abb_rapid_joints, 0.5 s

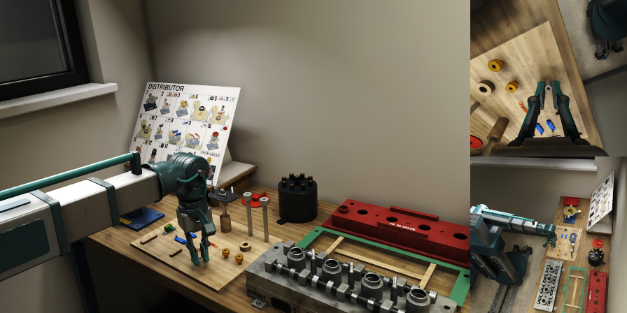R joints 93 87 81 81 0 -88 -71, 13 -621 39, 0 0 -100, 39 92 0, 13. Torso joints 654. Base. Camera -609 -66 587, 62 -71 -34, -77 -63 -8
MoveAbsJ [93.4,87.4,81.3,81.3,0.0,-87.5,-70.8], vmax, fine, tool0;
g_MoveTo 12.6;
Set_torso [654.3];
Set_base [0.0,0.0,0.0];

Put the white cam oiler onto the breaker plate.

MoveAbsJ [85.8,91.6,89.2,89.2,-0.1,-91.7,-68.8], vmax, fine, tool0;
g_MoveTo 6.6;
